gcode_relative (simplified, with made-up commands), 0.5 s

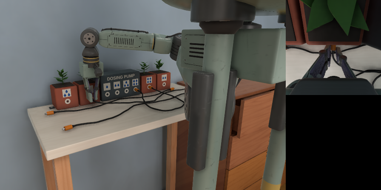R 736 120 46, 13 0 -99, 0 -100 0, 13. Base. Camera -136 432 315, 80 -52 -28, -55 -84 -1

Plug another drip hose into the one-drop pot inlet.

G91 G1 X6.8 Y-0.2 Z-0.2 A0.2 B-0.6 C0.1 S0.4
